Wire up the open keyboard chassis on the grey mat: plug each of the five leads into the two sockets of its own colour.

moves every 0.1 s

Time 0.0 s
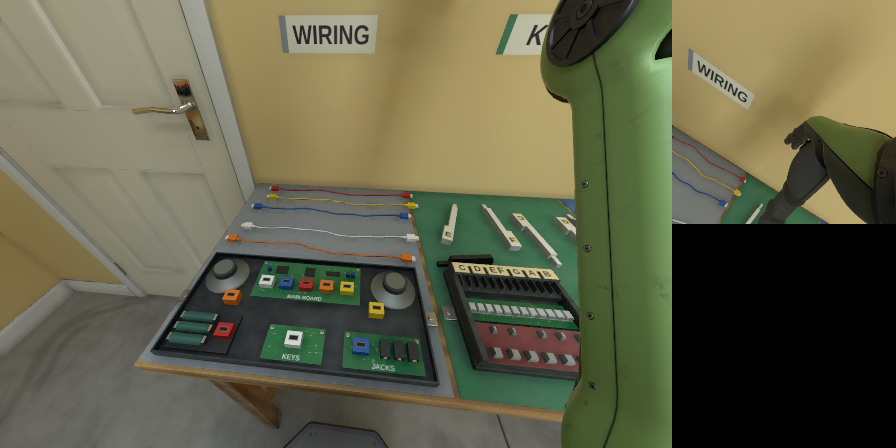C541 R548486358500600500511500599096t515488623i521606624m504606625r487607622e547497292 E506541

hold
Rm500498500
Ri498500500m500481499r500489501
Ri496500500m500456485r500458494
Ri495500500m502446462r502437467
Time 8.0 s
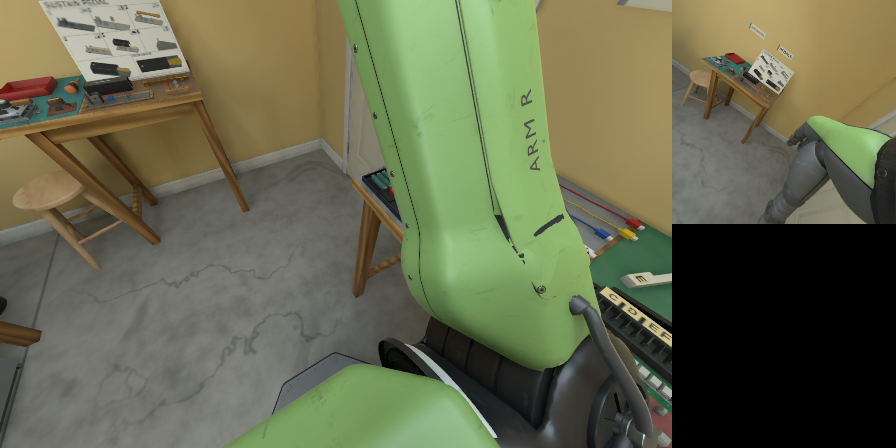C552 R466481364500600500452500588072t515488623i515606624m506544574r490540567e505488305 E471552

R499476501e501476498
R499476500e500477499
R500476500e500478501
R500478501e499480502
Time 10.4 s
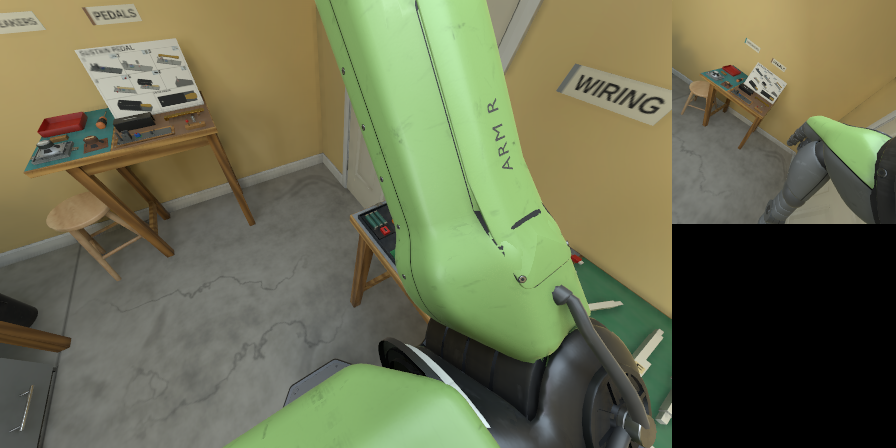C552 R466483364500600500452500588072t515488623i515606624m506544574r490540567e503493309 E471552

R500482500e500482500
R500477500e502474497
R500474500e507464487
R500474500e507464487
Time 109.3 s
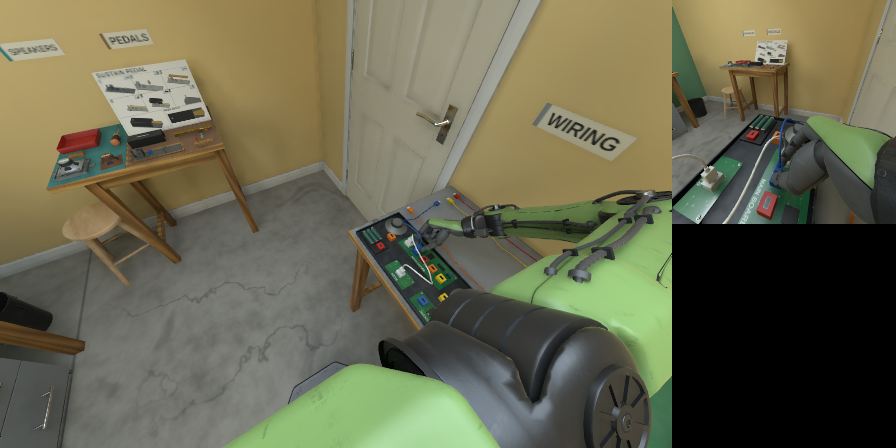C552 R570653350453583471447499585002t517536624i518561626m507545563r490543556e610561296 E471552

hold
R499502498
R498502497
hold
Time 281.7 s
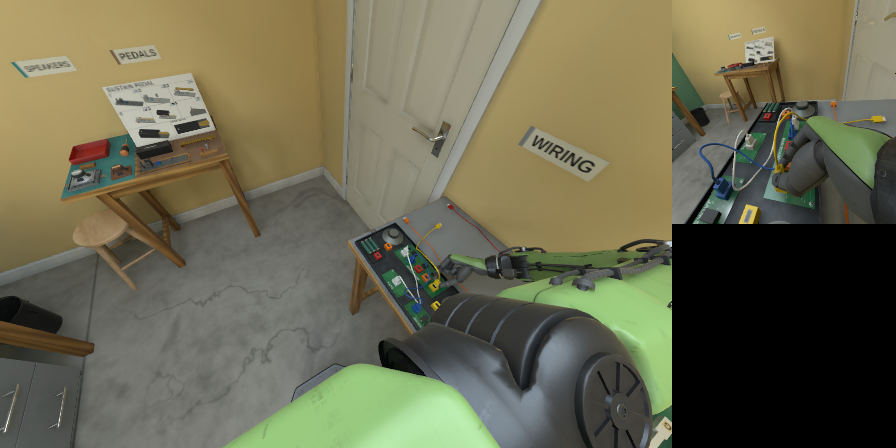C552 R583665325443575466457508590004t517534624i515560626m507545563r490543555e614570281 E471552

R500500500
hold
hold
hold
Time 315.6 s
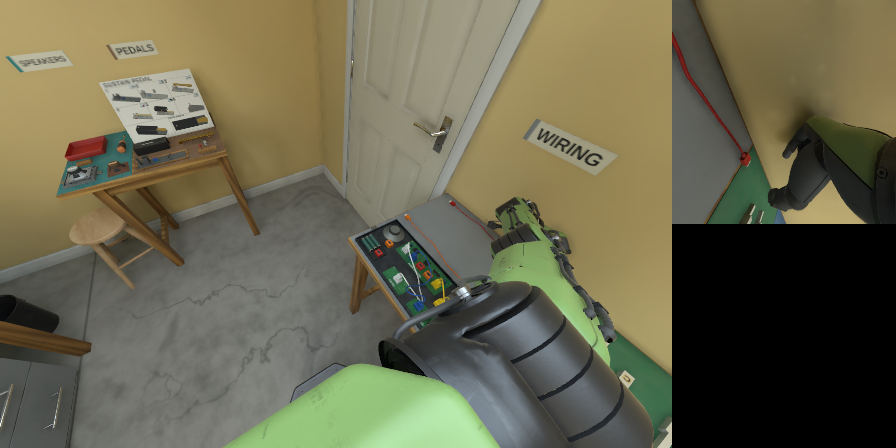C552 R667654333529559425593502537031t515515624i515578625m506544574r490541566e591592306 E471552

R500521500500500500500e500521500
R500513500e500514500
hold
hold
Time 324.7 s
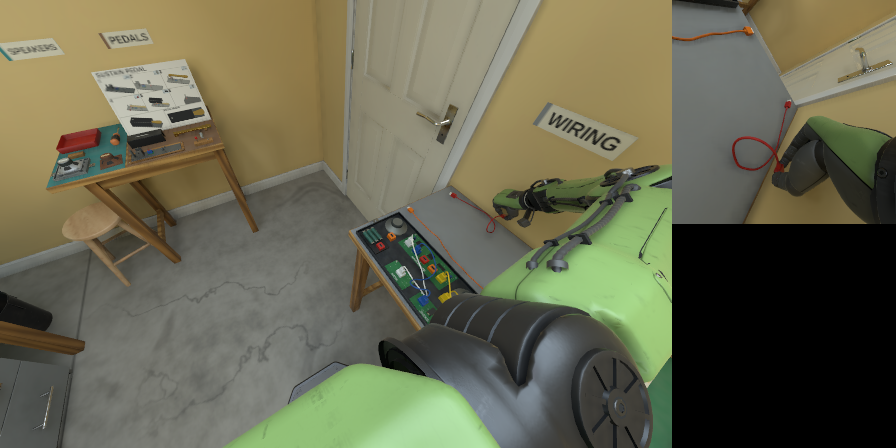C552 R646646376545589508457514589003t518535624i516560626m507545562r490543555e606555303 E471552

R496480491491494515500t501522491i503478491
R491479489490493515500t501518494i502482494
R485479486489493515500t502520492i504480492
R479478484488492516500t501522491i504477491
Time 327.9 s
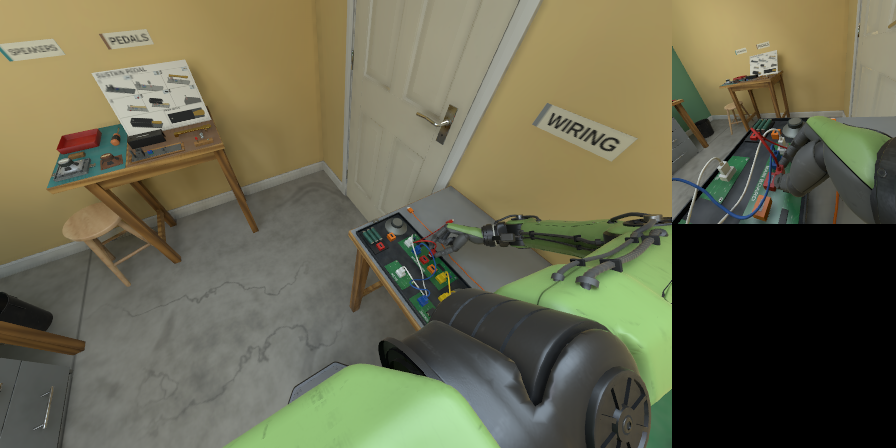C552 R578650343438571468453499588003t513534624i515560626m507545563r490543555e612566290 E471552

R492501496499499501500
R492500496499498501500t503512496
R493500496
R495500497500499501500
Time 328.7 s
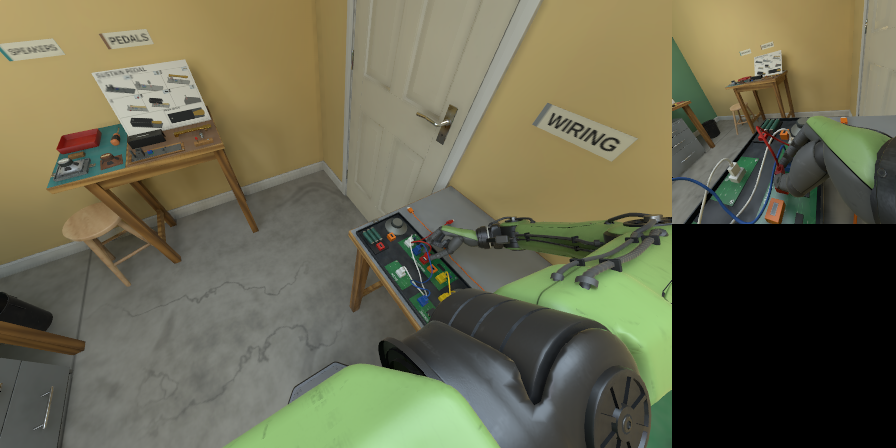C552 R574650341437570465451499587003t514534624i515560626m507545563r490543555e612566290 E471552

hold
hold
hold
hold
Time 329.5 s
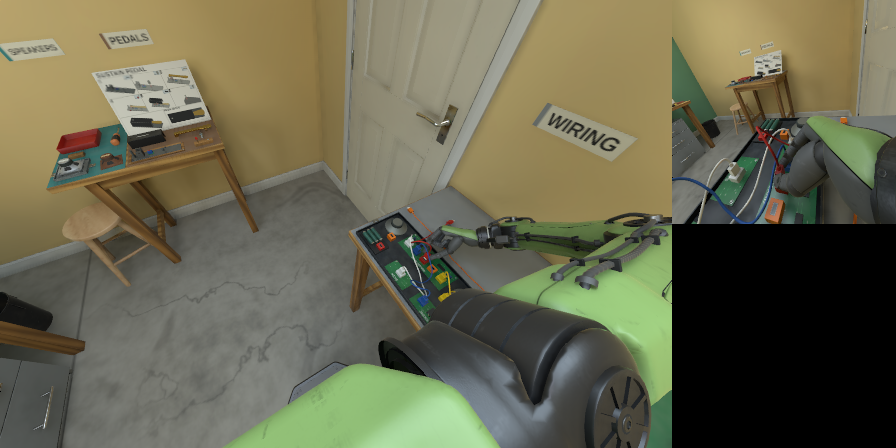C552 R574650341437570465451499587003t514534624i515560626m507545563r490543555e612566290 E471552

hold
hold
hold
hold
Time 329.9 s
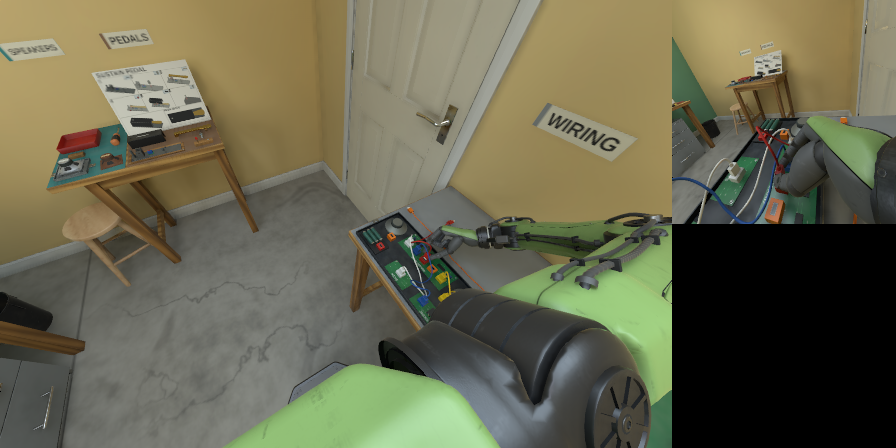C552 R574650341437570465451499587003t514534624i515560626m507545563r490543555e612566290 E471552

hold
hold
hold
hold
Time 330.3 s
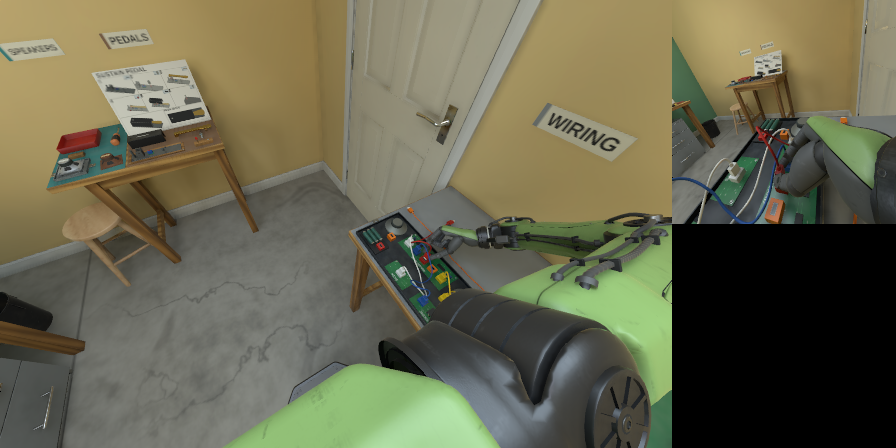C552 R574650341437570465451499587003t514534624i515560626m507545563r490543555e612566290 E471552

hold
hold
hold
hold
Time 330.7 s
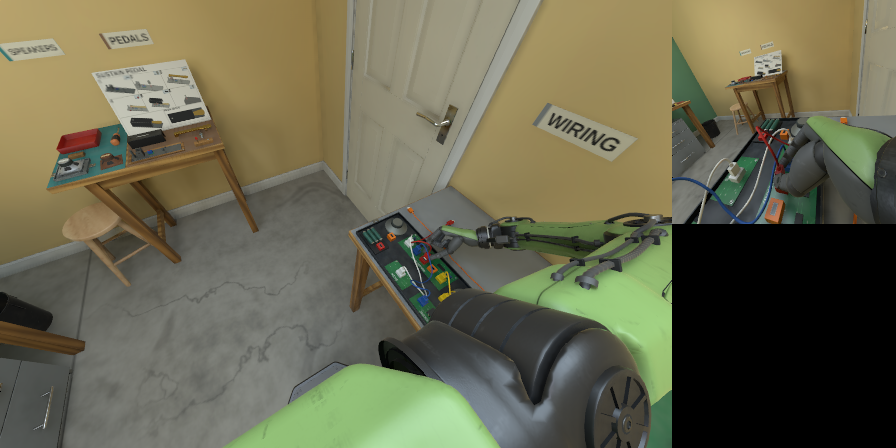C552 R574650341437570465451499587003t514534624i515560626m507545563r490543555e612566290 E471552

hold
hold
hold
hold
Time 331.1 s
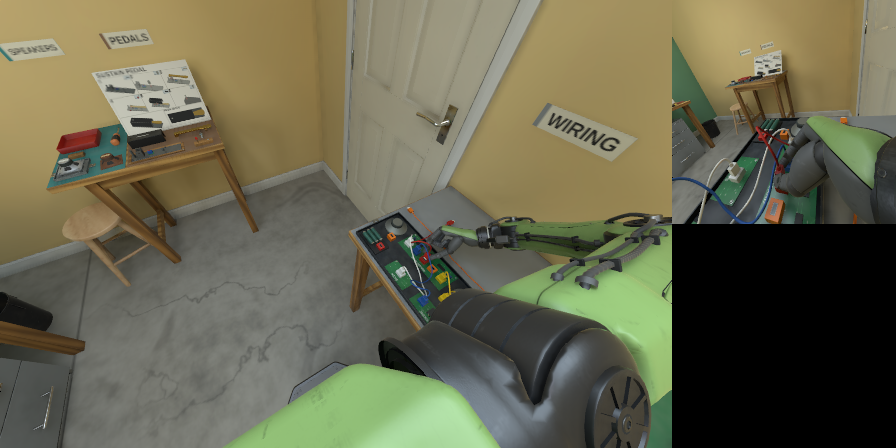C552 R574650341437570465451499587003t514534624i515560626m507545563r490543555e612566290 E471552

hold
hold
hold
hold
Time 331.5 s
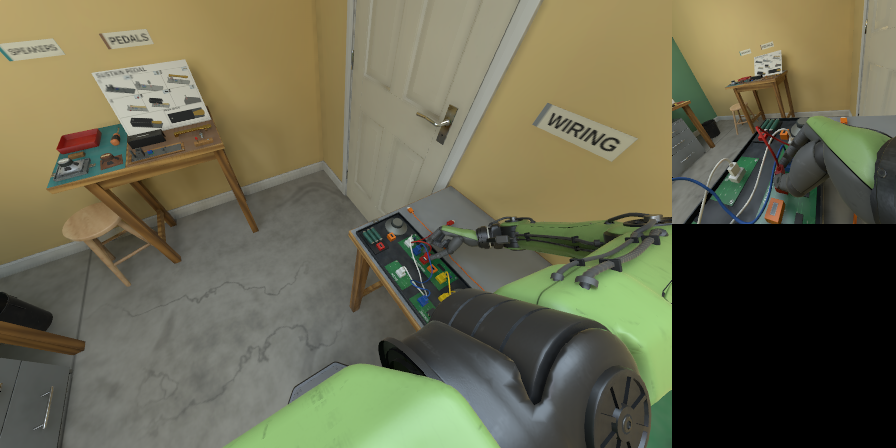C552 R574650341437570465451499587003t514534624i515560626m507545563r490543555e612566290 E471552

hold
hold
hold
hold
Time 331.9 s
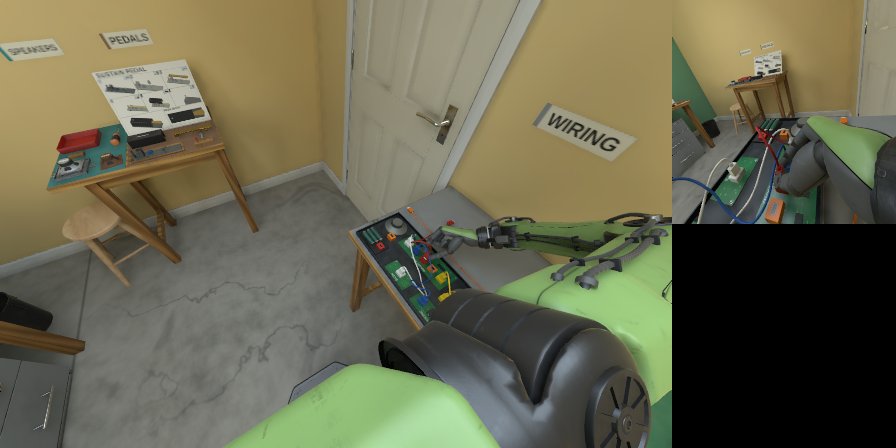C552 R574650341437570465451499587003t514534624i515560626m507545563r490543555e612566290 E471552

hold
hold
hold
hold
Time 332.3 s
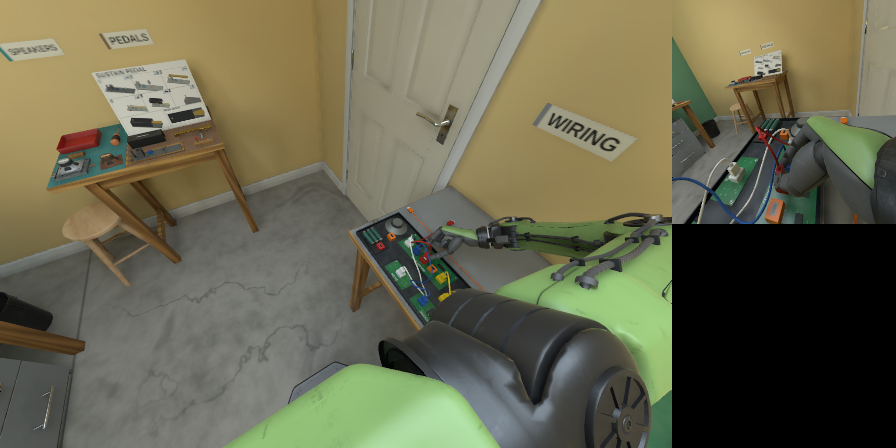C552 R574650341437570465451499587003t514534624i515560626m507545563r490543555e612566290 E471552

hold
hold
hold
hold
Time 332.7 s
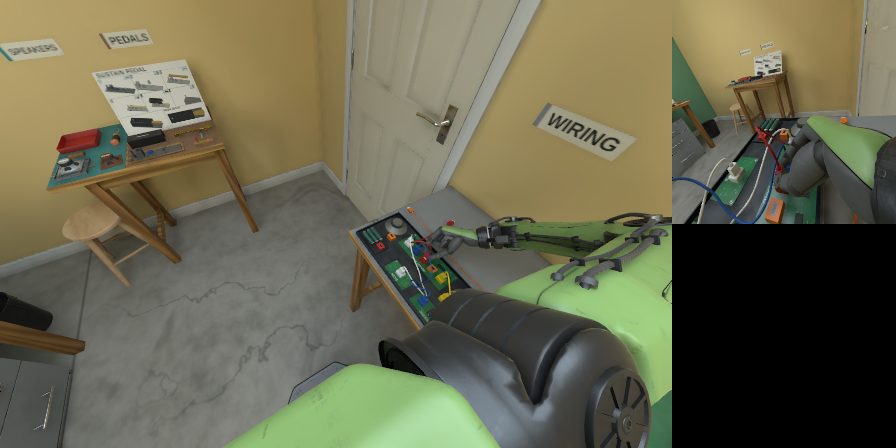C552 R574650341437570465451499587003t514534624i515560626m507545563r490543555e612566290 E471552

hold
R500501500498502501500
R500503500497504501500
R500504500
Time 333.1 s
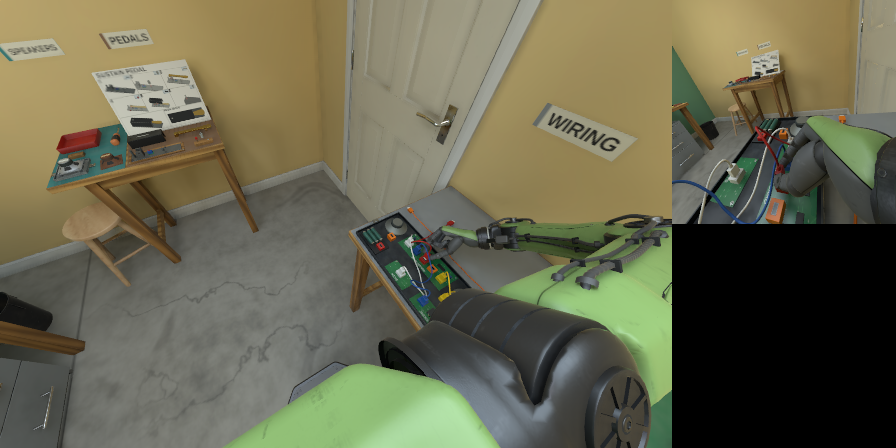C552 R574651341436568466453501588003t514534624i515560626m507545563r490543555e612567289 E471552

R500504500500502500500
R500503501501501499500
hold
R500501499t502515496i503485495
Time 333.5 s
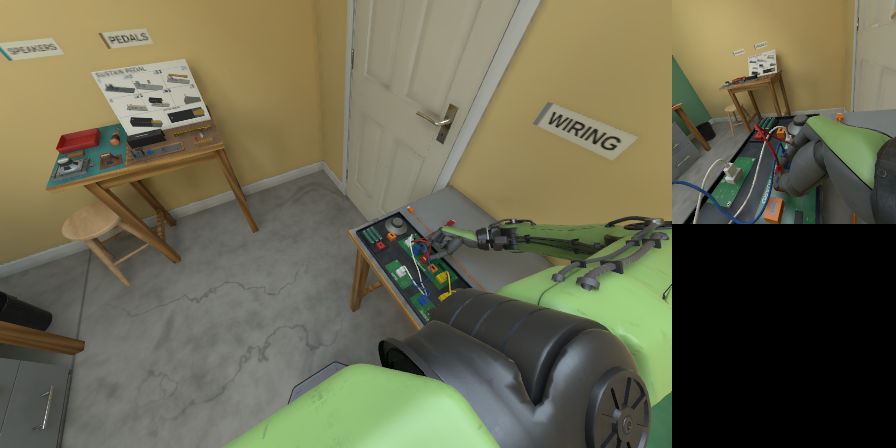C552 R574651342435569467455501589003t515534624i516560626m507545563r490543555e612567289 E471552

R501501498t502517494i503482493
R501501498t502520493i503480492
R500501497t502522492i504478491
R499501498t503524490i505476489
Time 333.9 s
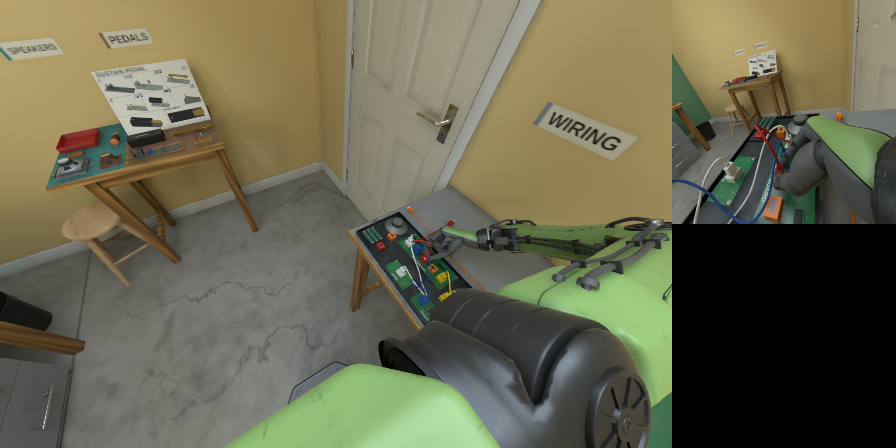C552 R575652341436569467455500589003t515535624i519560626m507545563r490543555e612568288 E471552

R498501499t503525490i502474489
hold
Ri505475489
R501502500
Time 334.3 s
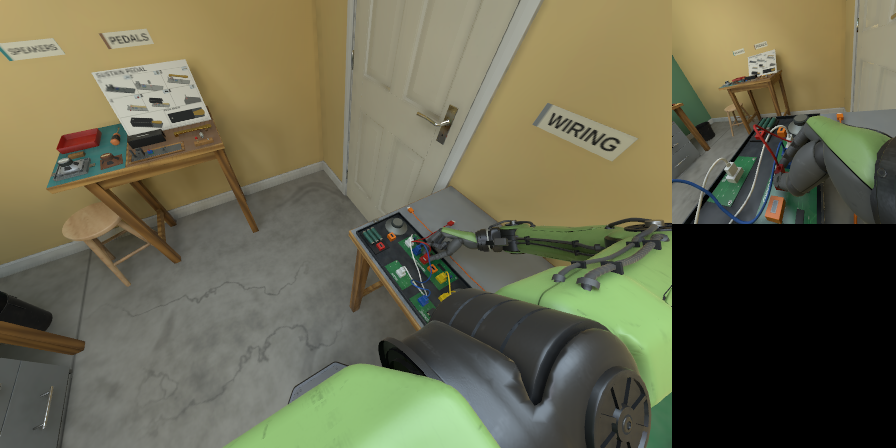C552 R574652341436569467455500589003t515535624i516560626m507545563r490543555e612568288 E471552

hold
hold
hold
hold
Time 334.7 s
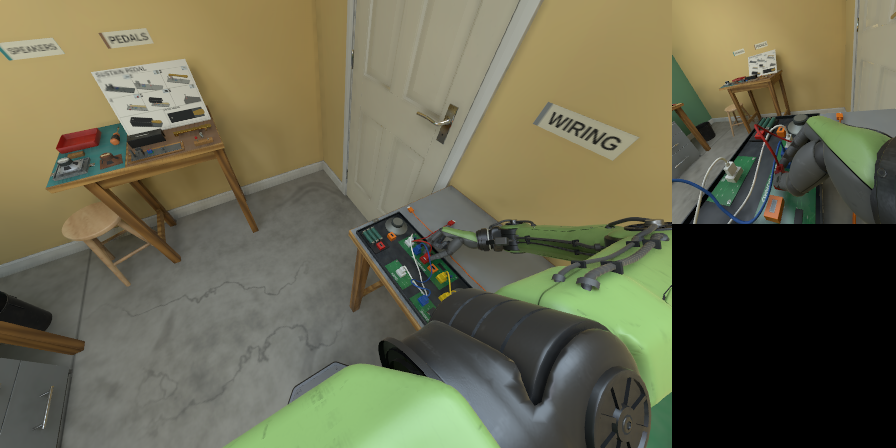C552 R574652341436569467455500589003t515535624i516559625m507545563r490543555e612567289 E471552

hold
hold
hold
hold
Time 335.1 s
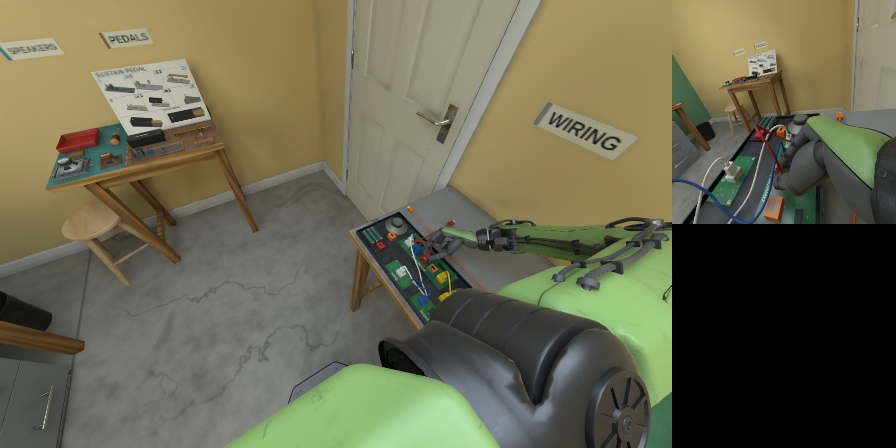C552 R574652341436569467455500589003t515535624i516559625m507545563r490543555e612567289 E471552

hold
R498501499
R497501498
hold
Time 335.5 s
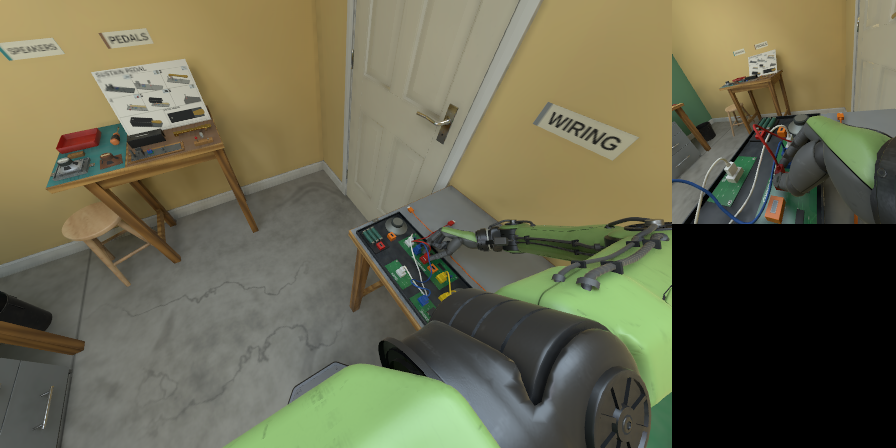C552 R574652341435569467455500589003t515535624i516559625m507545563r490543555e612567289 E471552

hold
hold
R499502498
R499503498500501499500
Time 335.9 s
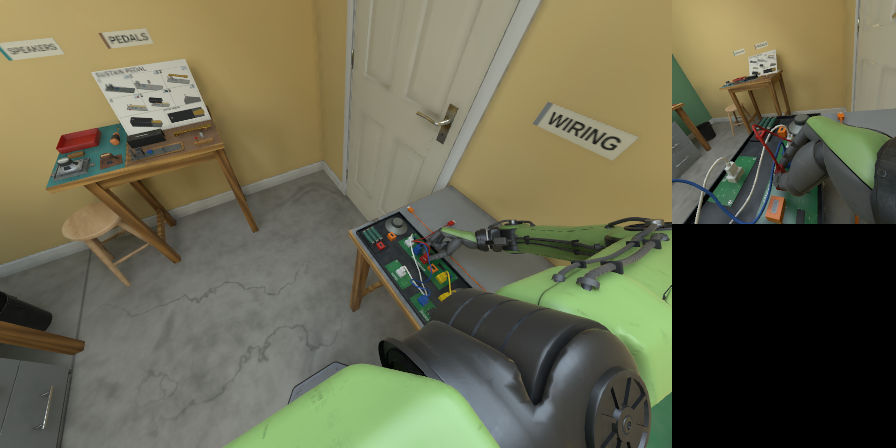C552 R574652341435569467455500589003t515535624i516559625m507545563r490543555e612567289 E471552

R500503498
R501503498
R501504498501501499500
hold
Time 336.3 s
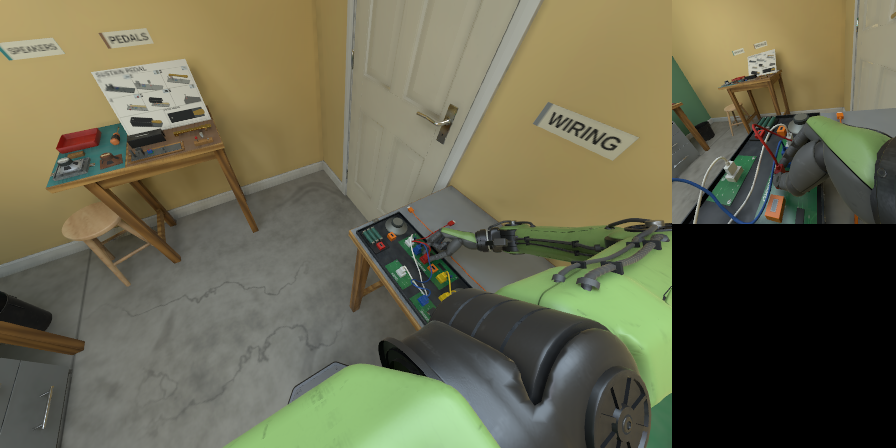C552 R574653341436569468455500589003t515535624i516559625m507545563r490543555e612568288 E471552

R499503498500501499500
R499503498
hold
R500503498
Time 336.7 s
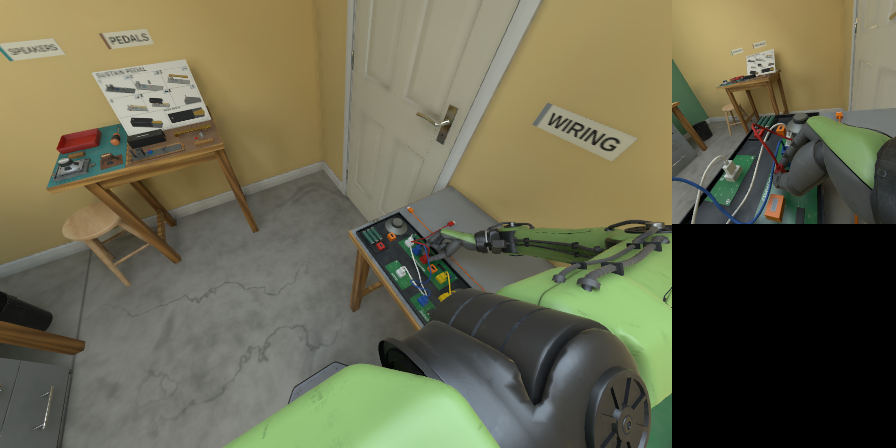C552 R574653341436570468456500590003t515535624i516559625m507545563r490543555e613568288 E471552

hold
hold
hold
R499504498
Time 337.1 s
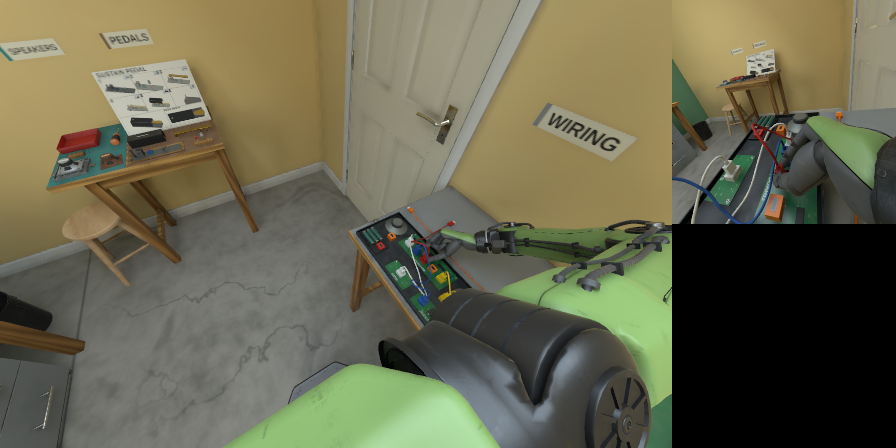C552 R574653341436570468456500590003t515535624i516559625m507545563r490543555e613568288 E471552

R500504497
R501504497500501499500
R502504498
R502504498500501499500
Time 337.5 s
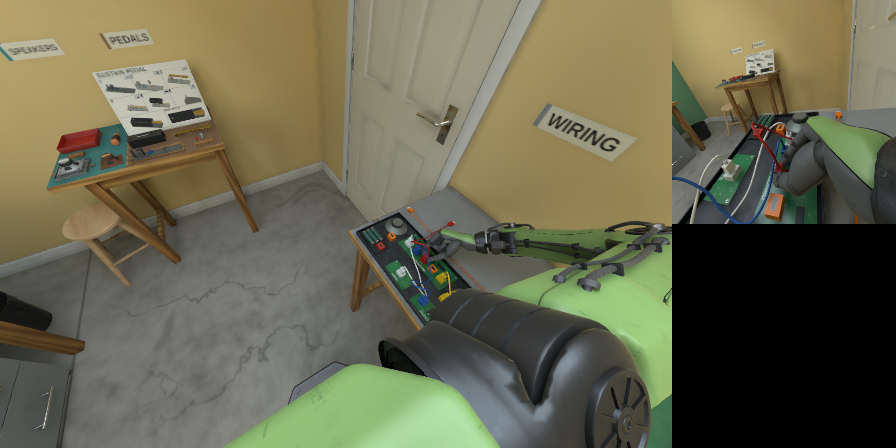C552 R574654341436571469457500590002t516536624i516560625m507545563r490543555e613568288 E471552

R501505499500501499500
R500505499
R500505498
hold
R501505497
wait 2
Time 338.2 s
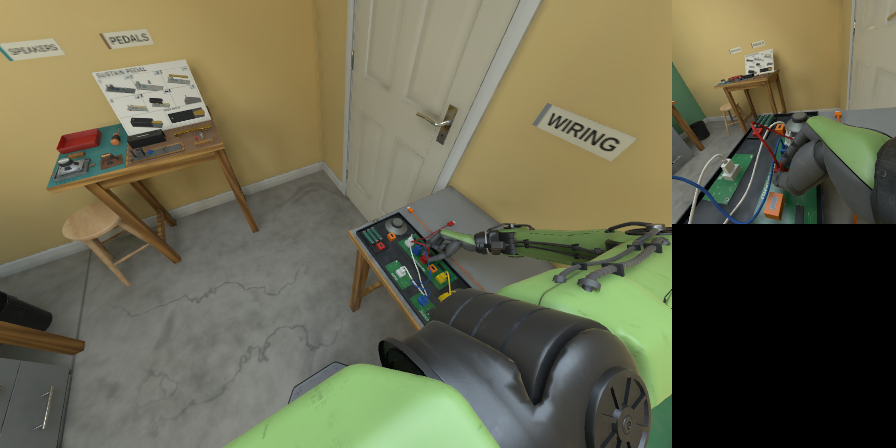C552 R574654341436571470457500590002t517536624i516560625m507545563r490543555e613569288 E471552

R500504499
R500504500
R500503500
R500503501t501525490
Rt500518493i503481493m500500502r500499502
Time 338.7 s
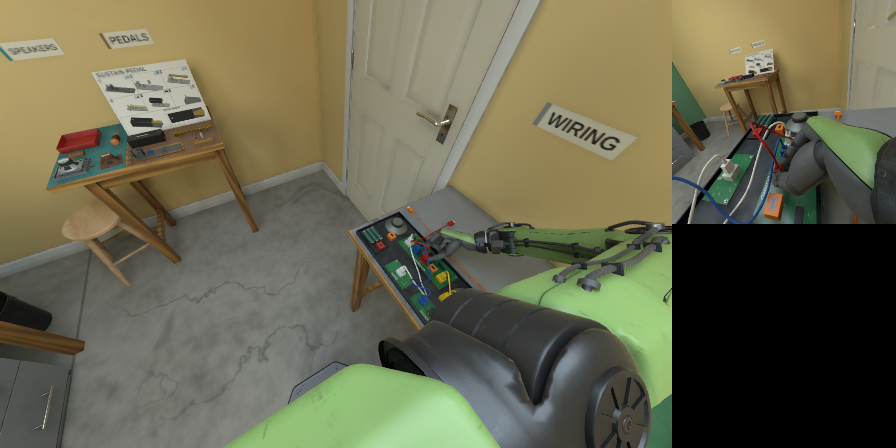C552 R574654342436571469457500590002t517535624i516560625m507545563r490543555e613568288 E471552

Rt499504498i501495498m500499504r500497506
Rt498494500i500505500m500497508r500499507
Rt498493500i500507500m499499508r500500507
Rt498493500i499507500r500499505
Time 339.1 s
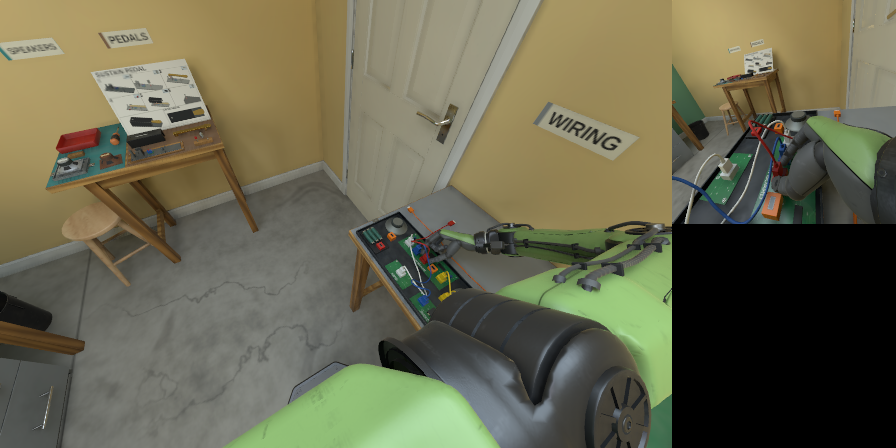C552 R574655341436571470457500590010t516529624i516565625m506543572r490541564e612568287 E471552

Rt499497500i499503500m500501503
R500499499m500500502
R501498500t500501500i500499500
R504494502500499501500
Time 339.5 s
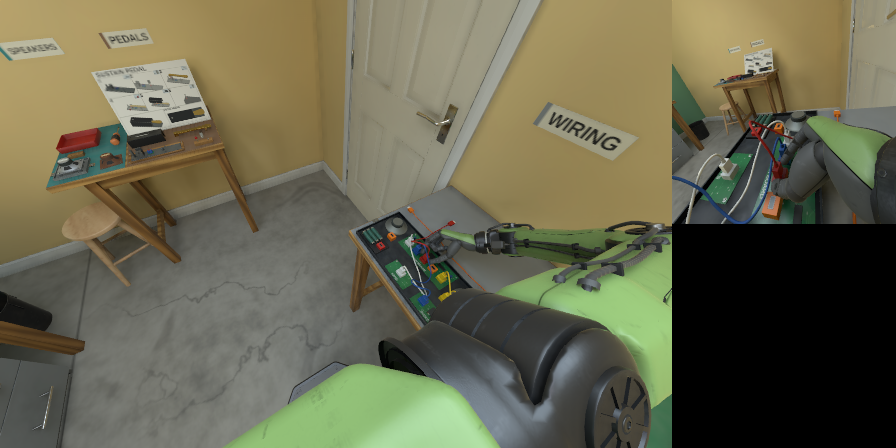C552 R574654341436571469457500590013t515527624i515566625m506543574r490540566e612568287 E471552

R507488504499498502500
R510483506498497503500
R511482506498497503500
R507488504
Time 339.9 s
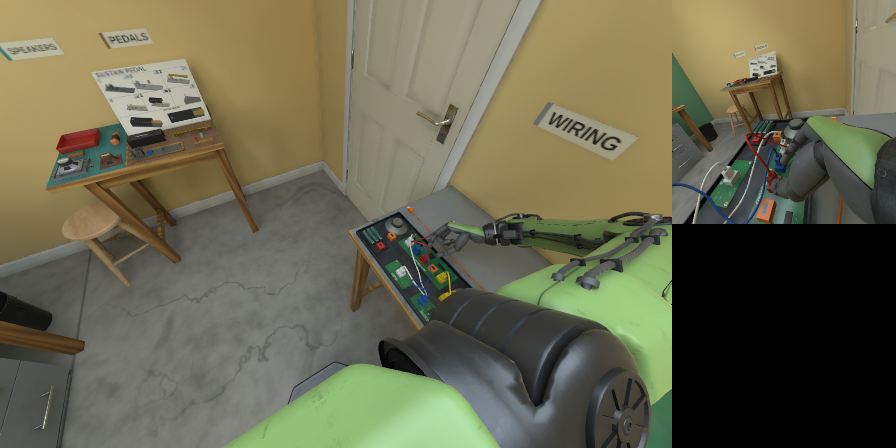C552 R579648343435568465454501589012t515528624i515566625m506543574r490540566e612566290 E471552

hold
R500499499
hold
R501499502501500499500t500499500i500501500
R504496513505498494500
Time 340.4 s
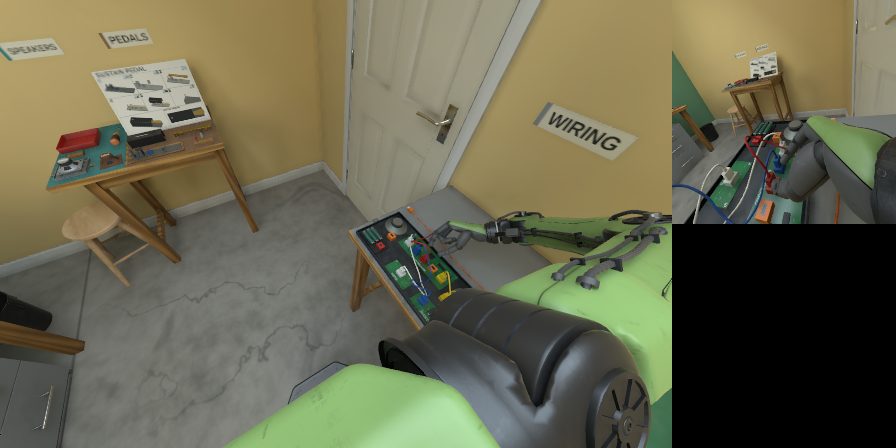C552 R579647344436568466453500588013t515527624i515567625m506543574r490540566e612566291 E471552

R507493527509496488500
R510492538513495483500
R512493543516495479500
R513495545518496478500
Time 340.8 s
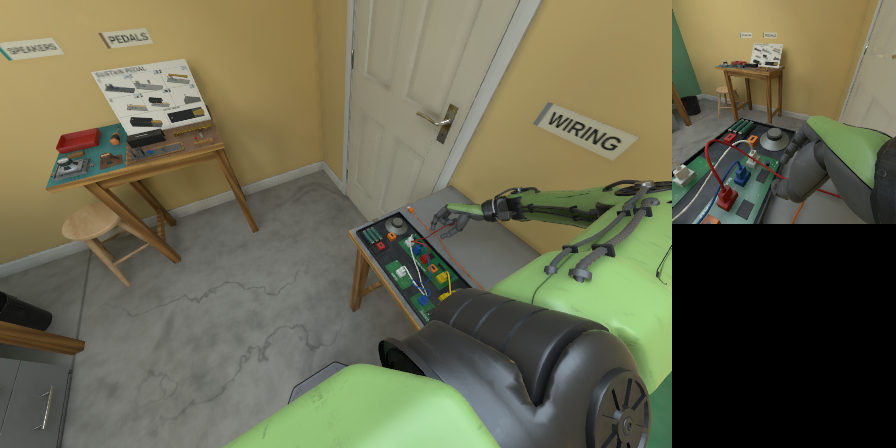C552 R585645361459588477446496584014t515527624i515567625m506543574r490540566e609559298 E471552

R513496544519497477500
R512498542519498476500
R512500538518498476500
R511502532517499476500
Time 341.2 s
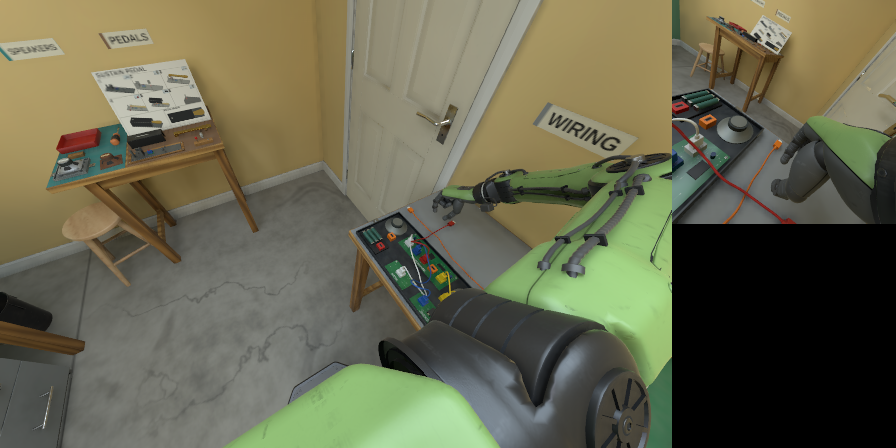C552 R592644379492600502441494581014t515527624i515567625m506543574r490540566e605552305 E471552

R510504527517500477500
R509505520515501478500
R509505513513503479500
R508505507511503479500
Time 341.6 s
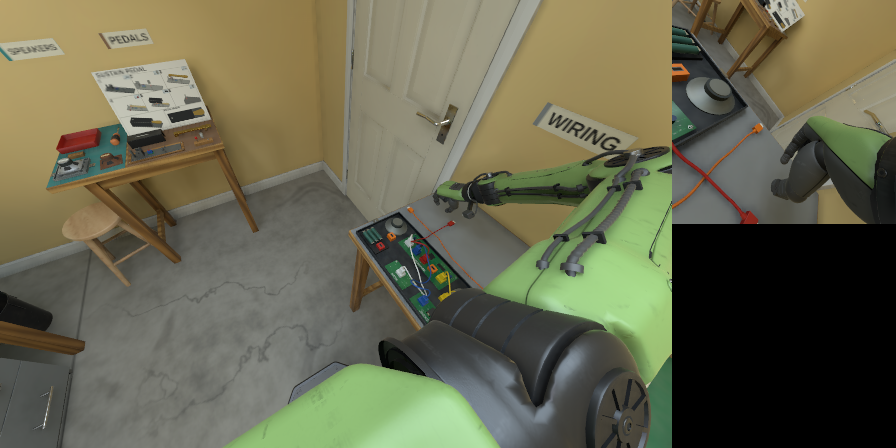C552 R597647387524594522441496581014t515527624i515567625m506543574r490540566e604551306 E471552

R508505502510503480500
R509506495508504481500
R509506490507504482500
R510507485504503484500
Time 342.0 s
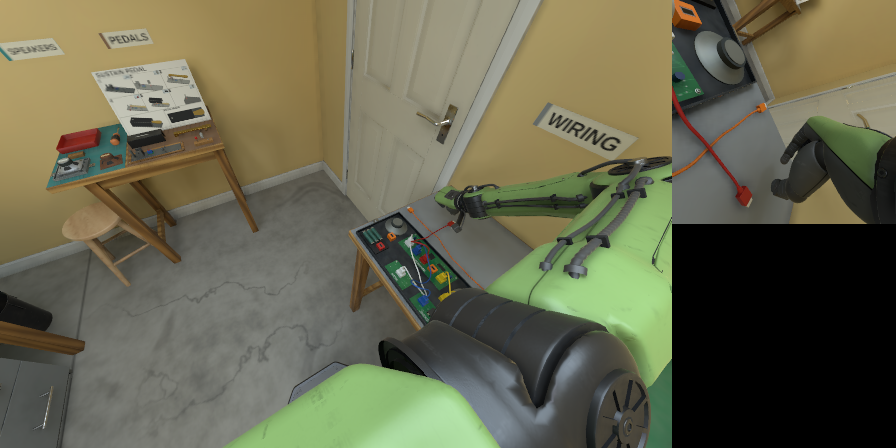C552 R601648385550581530445503584014t515527624i515567625m506543574r490540566e605553304 E471552

R509508482502503486500
R508508483501502490500
R505508486500501494500
R503505491500501497500
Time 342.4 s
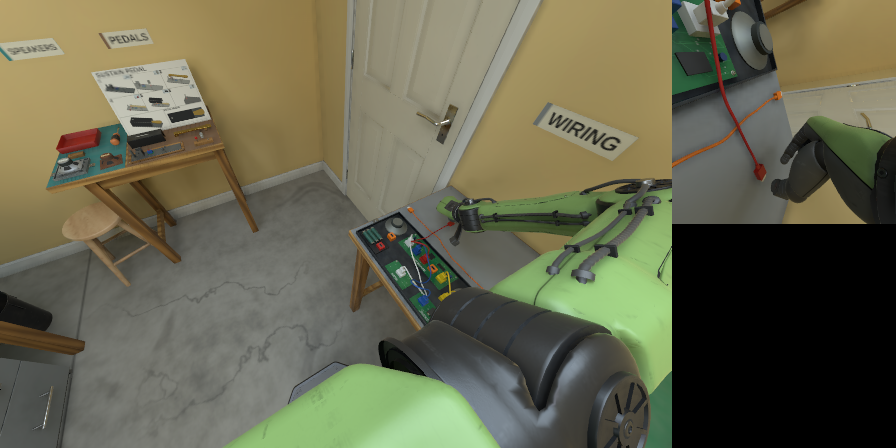C552 R605652379561574529448509585014t515527624i515567625m506543574r490540566e608558299 E471552

hold
hold
hold
R503502499502503501500
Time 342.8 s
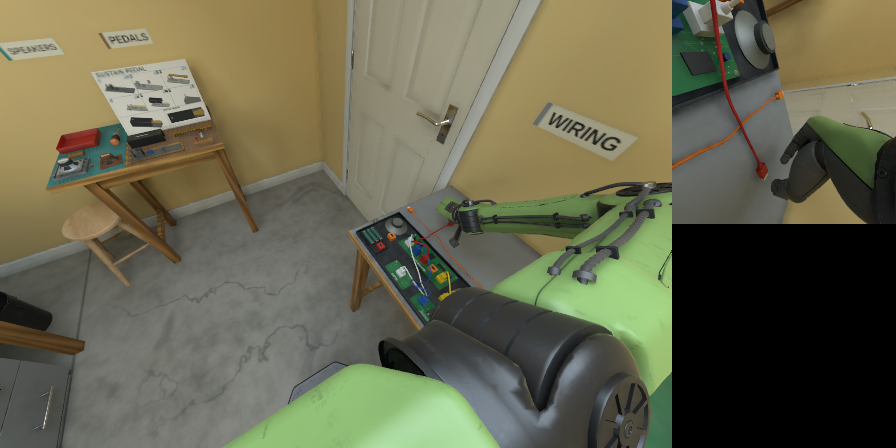C552 R605652378561573529449509586014t515527624i515567625m506543574r490540566e609559298 E471552

R504505498505507503500
R502510497505507504500
R498514498504506503500
R498515501503503502500
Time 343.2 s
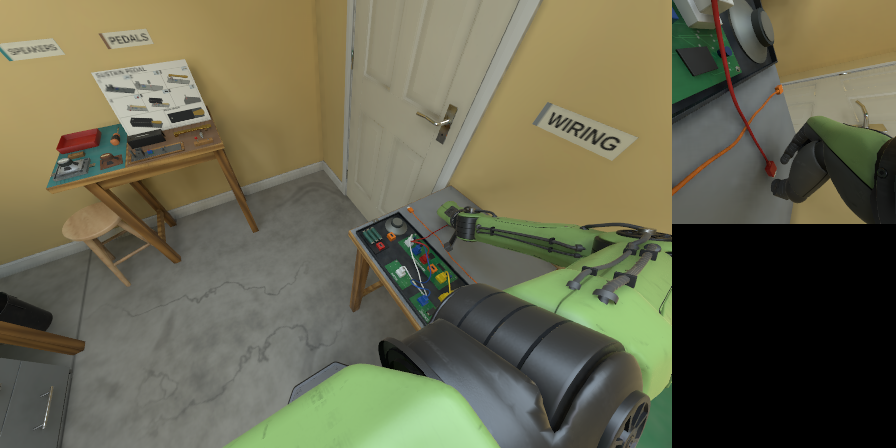C552 R605657377561574528458501591014t515527624i515567625m506543574r490540566e610573289 E471552

R499514502
R500510502
R499507501
hold
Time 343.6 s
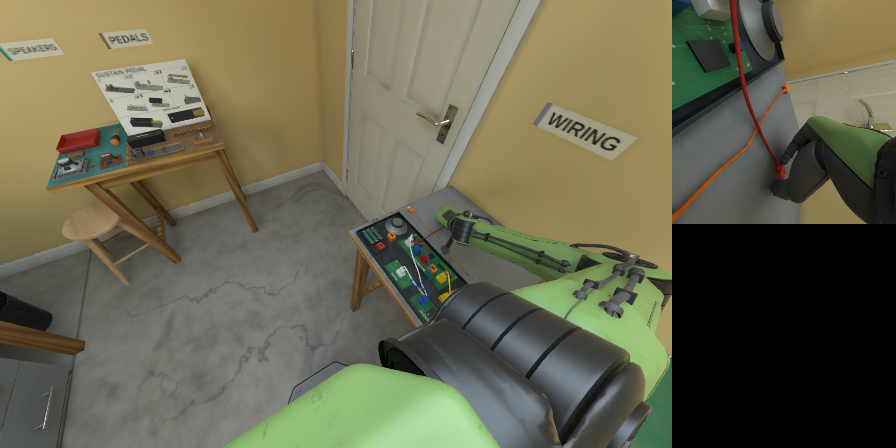C552 R605660378560574528457500590014t514526624i515567625m506543574r490540566e609583285 E471552

hold
R500502500
Rt501504500i500497500
Rt501505500
Ri500496500
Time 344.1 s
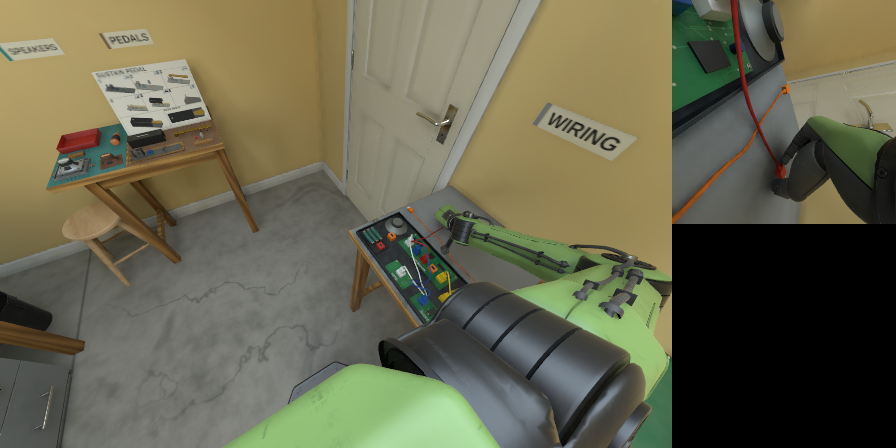C552 R605660378560574529457500590011t514528624i515566625m506543574r490540566e609583285 E471552

Rt501505500i501495500
Rt501505500i501495500
Rt501505500i501494500
Rt501505500i501493500
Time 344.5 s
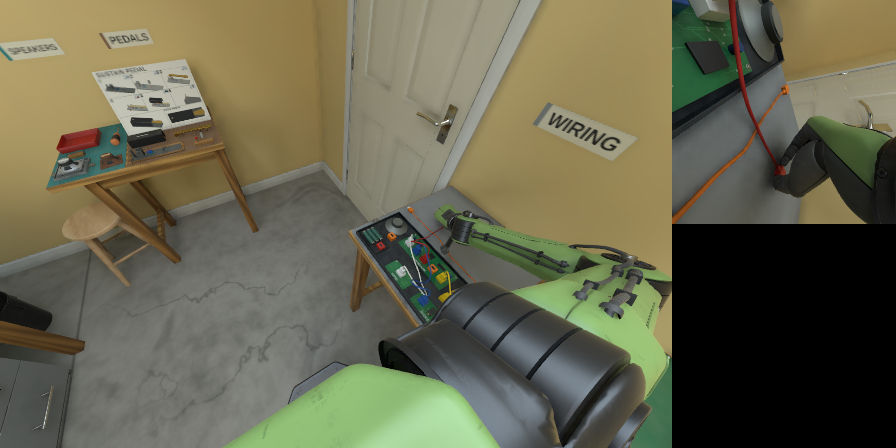C552 R605660379560574529457500590005t515533625i515564626m506543574r490540566e609583285 E471552

Rt500505500i501492500
Rt500501500i501491499
Rt501509497i502487496m500500499r500500499
Rt502519493i504478491m500500497r500500497
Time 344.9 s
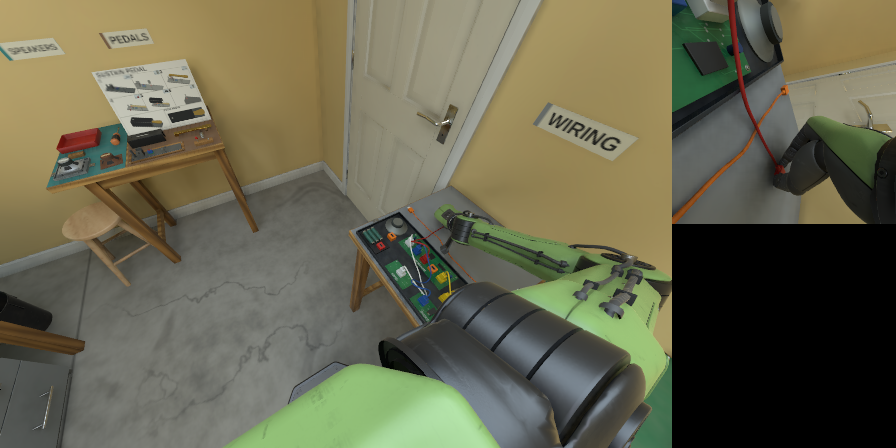C552 R605660379560574529457500590003t515535625i515561627m506543574r490540565e609583285 E471552

Rt503527489i505471487
R502502497t503525490m500500497r500500497
R502499497i505471487m500500497r500500497
R501497497t503524490m500500497
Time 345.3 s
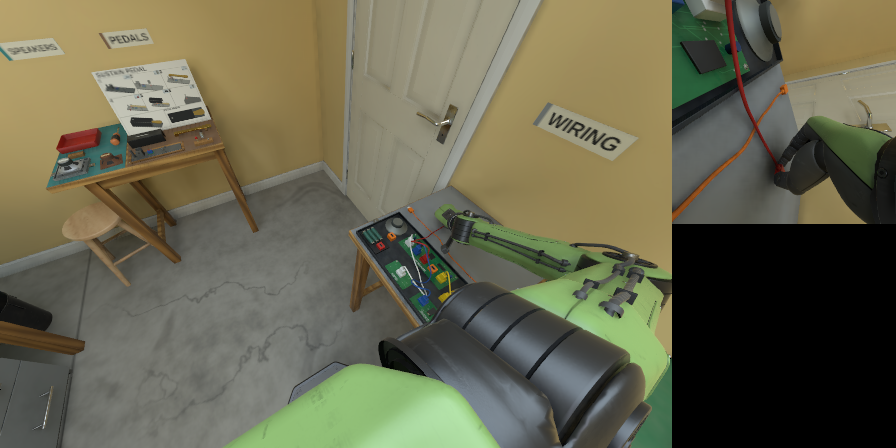C552 R605659378560574529457500590001t515536624i517561627m506543570r490540561e609582285 E471552

R501492498m500500497r500500497
R501487498t503518493i502478491m500500497
R500486499t502511497i501485495m500500497r500501497
R499488499499501500500m500500497
